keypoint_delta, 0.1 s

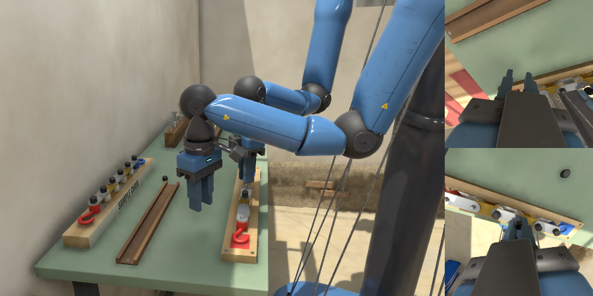R 66 376 765, 0 100 0, -38 0 92, 15. L -46 374 635, 0 100 0, 61 0 79, 27. Base. Camera 452, 0 36 93, 100 -1 0

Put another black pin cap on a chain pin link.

R499504499494500514505500486 L500500500500500500500500500 B500500500
